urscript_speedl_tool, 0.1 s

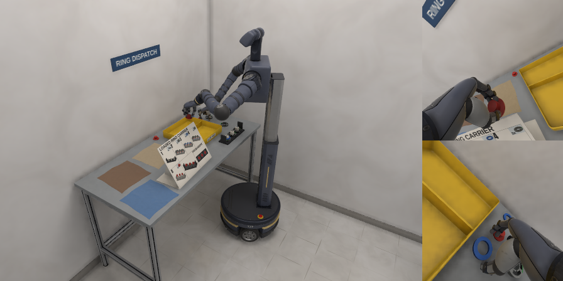R -58 1204 2397, 0 100 0, -92 0 40, 66, tips 15 6 124, 24 87 126, 6 87 125, -10 40 66, -21 39 60. L -157 919 1890, -13 99 5, 93 14 -35, 20, tips 15 -28 124, 24 -61 126, 6 -64 125, -10 -43 56, -22 -42 51. Base. Camera 1246, 0 51 86, 100 0 0

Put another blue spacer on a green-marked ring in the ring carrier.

speedl(in_tool([0.000, 0.000, 0.000, 0.00, 0.00, 0.00]), a=5) # right
rq_move(79) # right
set_thumb([0.000, 0.000, 0.000]) # right
set_index([0.000, 0.000, 0.000]) # right
set_middle([0.000, 0.000, 0.000]) # right
set_ring([0.000, 0.000, 0.000]) # right
set_little([0.000, 0.000, 0.000]) # right
speedl(in_tool([0.000, 0.000, 0.000, 0.00, 0.00, 0.00]), a=5) # left
rq_move(242) # left
set_thumb([0.000, 0.000, 0.000]) # left
set_index([0.000, 0.000, 0.000]) # left
set_middle([0.000, 0.000, 0.000]) # left
set_ring([0.000, 0.000, 0.000]) # left
set_little([0.000, 0.000, 0.000]) # left
set_base([0.000, 0.000, 0.00])
